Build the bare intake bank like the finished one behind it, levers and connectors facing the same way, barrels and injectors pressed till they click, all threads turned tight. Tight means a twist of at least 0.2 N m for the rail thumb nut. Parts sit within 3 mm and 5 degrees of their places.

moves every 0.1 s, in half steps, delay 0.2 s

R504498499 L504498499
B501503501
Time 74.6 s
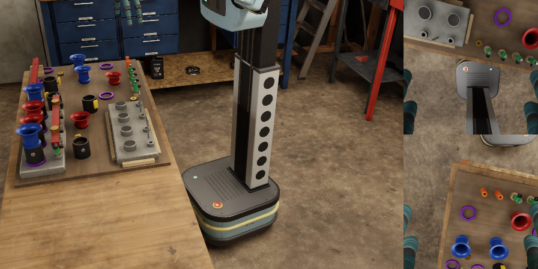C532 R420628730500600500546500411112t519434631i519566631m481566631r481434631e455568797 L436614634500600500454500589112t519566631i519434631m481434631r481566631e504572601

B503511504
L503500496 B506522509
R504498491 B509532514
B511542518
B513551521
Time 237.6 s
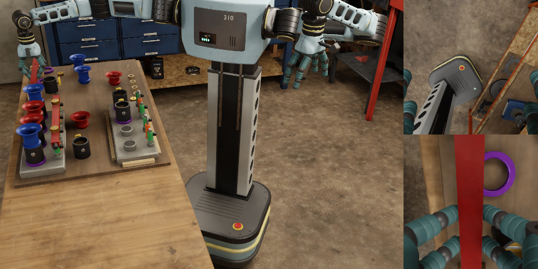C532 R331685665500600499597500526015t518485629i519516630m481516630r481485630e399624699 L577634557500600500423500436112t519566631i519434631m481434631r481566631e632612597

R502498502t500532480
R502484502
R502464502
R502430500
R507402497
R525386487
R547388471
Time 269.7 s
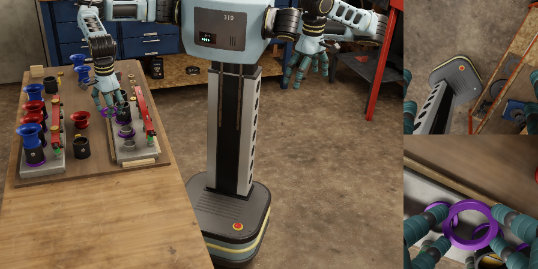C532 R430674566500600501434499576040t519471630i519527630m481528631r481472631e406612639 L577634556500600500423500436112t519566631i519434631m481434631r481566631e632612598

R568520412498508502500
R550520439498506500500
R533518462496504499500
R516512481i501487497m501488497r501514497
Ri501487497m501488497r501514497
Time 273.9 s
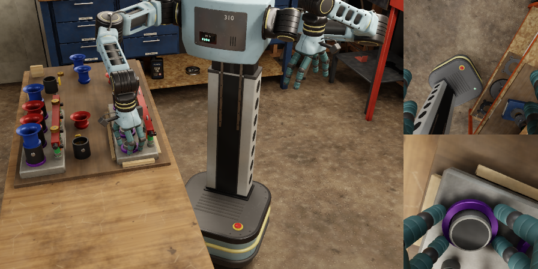C532 R443690548500600500439500579050t519466631i519532630m481532631r481467631e421620621 L577634556500600500423500436112t519566631i519434631m481434631r481566631e632612598

R491444512m500501500
R472446535500504500500t500501500
R450456561502506500500i500499500r500501500
R425466586500510500500t500505500i500493500m500493500r500507500
R411476604500512500500t500501500i500499500m500499500r500501500
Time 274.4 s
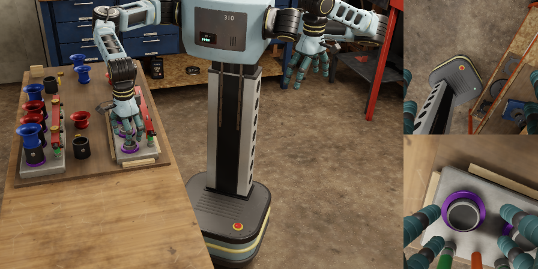C532 R438679554500600500441500580056t519464631i519536631m481536631r481464631e416615626 L577634556499600500423500436112t519566631i519434631m481434631r481566631e632612598

R403484612500512498500t500505500i500493500m500493500r500507500
R402490616502512498500t500500501i500501500m500501500r500499500
R402494618502512498500
R402496618502512500500t500498500e456500622
R402498618502512500500
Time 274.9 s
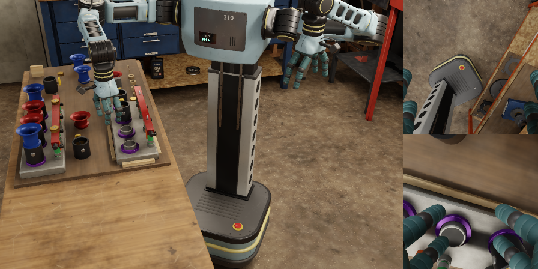C532 R418676577500600499448501585050t519466632i519533631m481533631r481467631e400614649 L577634556500600500423500436112t519566631i519434631m481434631r481566631e632612598

R402498616502512500500
R402500616502514500500
R402500616502514500500
R402502618502514500500
R402504618504512501500
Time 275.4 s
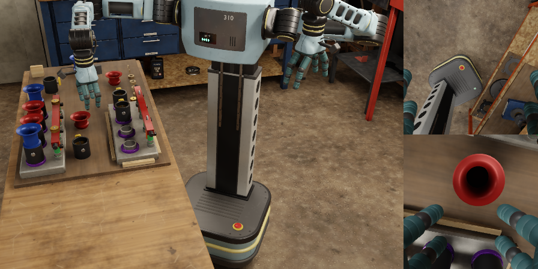C532 R397675601500600499456501590052t519466631i519534631m481534631r481466631e395617676 L577634557500600500423500436112t519566631i519434631m481434631r481566631e632612598

R402504618502512500500
R402504616502512500500
R402504616502512500500
R402506616502512500500
R402506618502514500500e527522559
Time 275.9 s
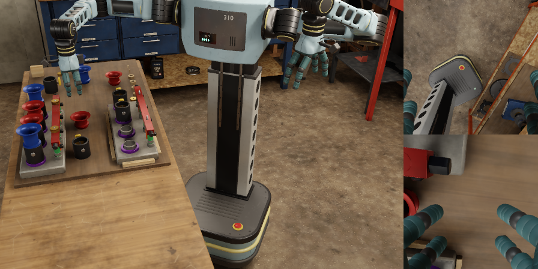C532 R379676622501600499464501593052t519466631i519534631m481534631r481466631e399622697 L577634557500600500423500436112t519566631i519434631m481434631r481566631e632612598

R402506618502514502500
R404506617502512502500
R407506613502512502500
R415506601502510500500
R429506585502510500500
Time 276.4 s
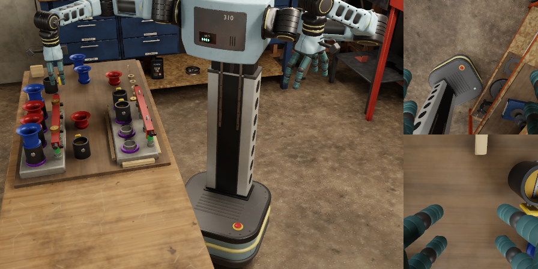C532 R356678649501600499473501596052t519466631i519534631m481534631r481466631e404626708 L577634557500600500423500436112t519566631i519434631m481434631r481566631e632612597

R448504563
R467502542502504502500
R483500525
hold
hold
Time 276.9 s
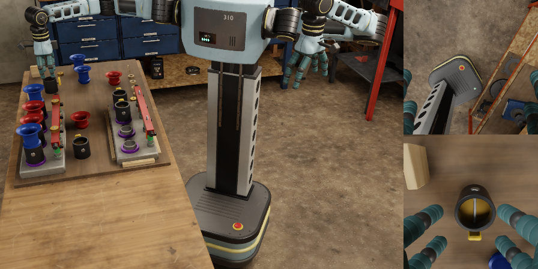C532 R347679659501600500477500597052t519466631i519534631m481534631r481466631e405625710 L576634557500600500423500436112t519566631i519434631m481434631r481566631e632612597

hold
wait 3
R504498499
hold
hold
hold
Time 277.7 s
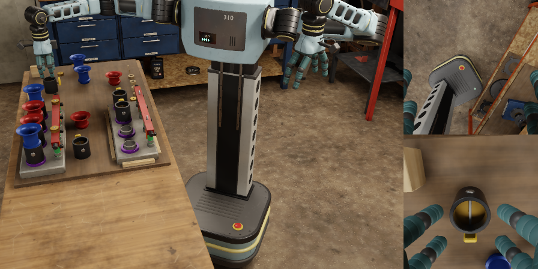C532 R347678659500600500477500597052t519466631i519534631m481534631r481466631e405625710 L577634557500600500423500436112t519566631i519434631m481434631r481566631e632612597

hold
R502512502500502500500
R502526500e502508500
R504540501
R502544500t500506500i500495500m500494500r500506500
R502536502t500512500i500489500m500488500r500512500
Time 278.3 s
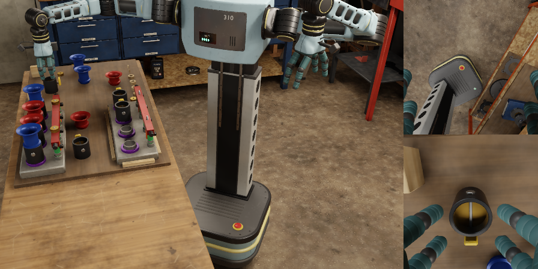C532 R347682659500600500478500597052t519466631i519534631m481534631r481466631e405626710 L577634557500600500423500436112t519566631i519434631m481434631r481566631e632612597

R502524502t500506500i500495500m500495500r500505500
R502514502t500510498i500484497m500484497r500516497
Rt500521492i500466486m500466486r500533486
R502506500t500534483i500451469m500451469r500549469
Rt500534481i500451466m500451466r500549465
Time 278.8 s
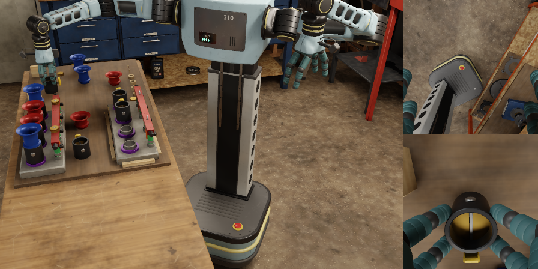C532 R347687659500600500478500597032t519476630i519524630m481524630r481476630e405626709 L577634557500600500423500436112t519566631i519434631m481434631r481566631e632612597

Rt499532484i500454469m500454469r500547468
R504500501t499530485i500455471m500456471r500546470
R509490496500496500500t499529486m500456472r500545471
R520478484500492500500t499528487i500456473m500457473r500544472
R543464452498480500500t498526489i500459476m500459476r500542475
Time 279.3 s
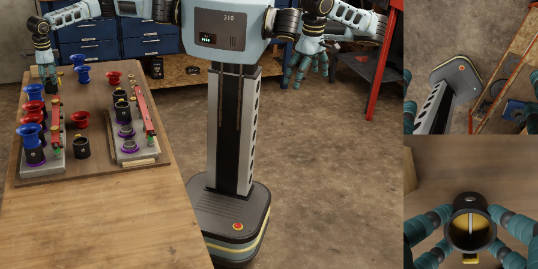C532 R348687659500600501477500597030t520477629i519523630m481523630r481477630e405626709 L577634556500600500423500436112t519566631i519434631m481434631r481566631e632612597

R569456423498468500500t498523491i500463480m500464480r500538480
R589456398500458500500t498522492i500464482m500465482r500536482
R599460388500454500500t499525489i500460478m500461478r500540477
R604466385500452500500t499528487i500457474m500457474r500544473
R606472383498450500500
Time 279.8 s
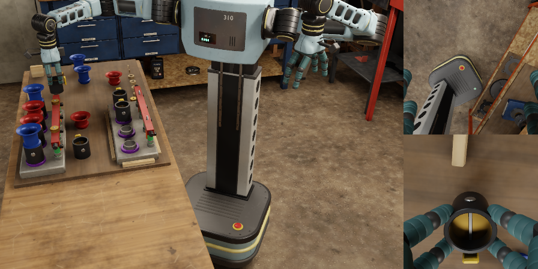C532 R361680643500600500456499590030t519477629i519523630m481523630r481476630e403625707 L577634557500600500423500436112t519566631i519434631m481434631r481566631e632612597

R607476381498450500500
R607478381498450498500m500458474
R607478379500450498500
R607480379500450500500e476474399
R607482379498450500500e482468390 Le501494504
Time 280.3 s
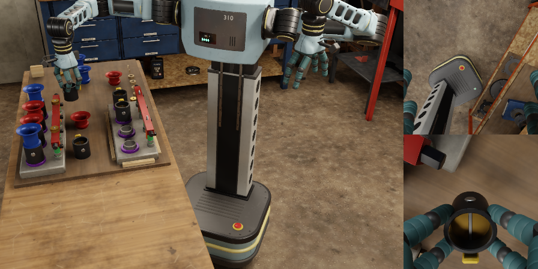C532 R385675615500600501425499566030t519477629i519523630m481523630r481477630e397621693 L577634557500600500423500436112t519566631i519434631m481434631r481566631e632612597

R607482381498450500500
R605482381498448500500t499527488m501458475r501543474
R607482381498450500500
R607484379498450498500
R607484379498450498500e532478368
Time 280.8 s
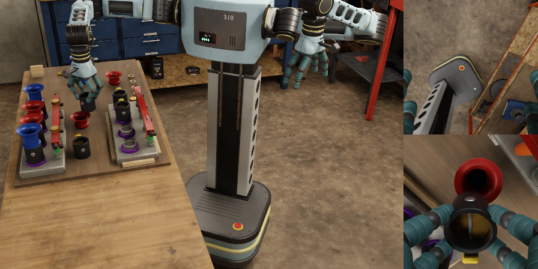C532 R407672590499600501406499535030t520477629i519523630m481523630r481477630e396615668 L577634556500600500423500436112t519566631i519434631m481434631r481566631e632611598

R607486379498450500500e544480366
R607486381498450500500e559480365
R607488381498450500500
R602488384498450500500i501458475m501459475r501543474
R594488395498454500500
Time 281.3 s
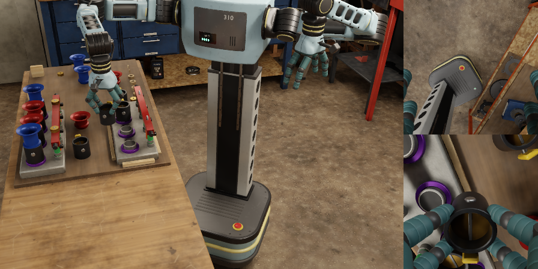C532 R429670565500600501400500499030t520477629i519523630m481523630r481477630e405611640 L577634556500600500423500436112t519566631i519434631m481434631r481566631e632611598

R581488409498462500500
R561492435496472499500
R540494457496480499500
R521496478
R508496491
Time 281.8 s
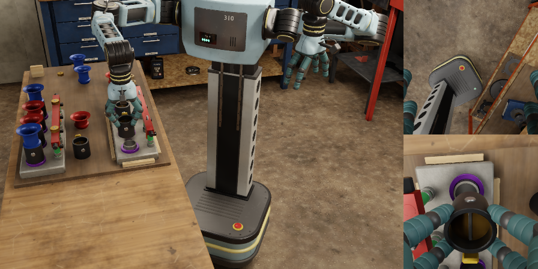C532 R443668549500600501403500477030t520477629i519523630m481523630r481477630e420611623 L577634556500600500423500436112t519566631i519434631m481434631r481566631e633611598

Ri501458475m501458475r501543474
Ri501458475m501458475r501543474
Ri501458475m501459475r501543474
Ri501458475m501459475r501543474
Ri501458475m501459475r501543474
Ri501458475m501458475r501543474
R495498505i501458474m501458474r501543473
Ri501458474m501458474r501543473
Ri501458475m501459475r501543474
